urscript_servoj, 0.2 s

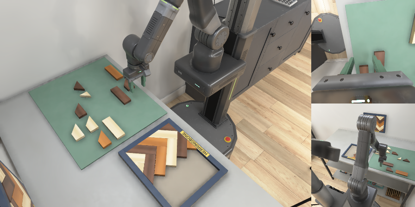R joints 1 36 108 1 37 -92, 445 -71 75, 0 1 -100, 100 1 0, 55. Torso joints 460. Base. Camera 889 605 855, -42 -52 -74, -78 63 0
servoj([0.0192, 0.6253, 1.8763, 0.0098, 0.6393, -1.6128])
rq_move(127)
set_torso([0.460])
set_base([0.000, 0.000, 0.0000])

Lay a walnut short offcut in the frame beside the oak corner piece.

servoj([0.1549, 0.6439, 1.8424, -0.0029, 0.6531, -1.7389])
set_base([0.000, 0.000, -0.0001])
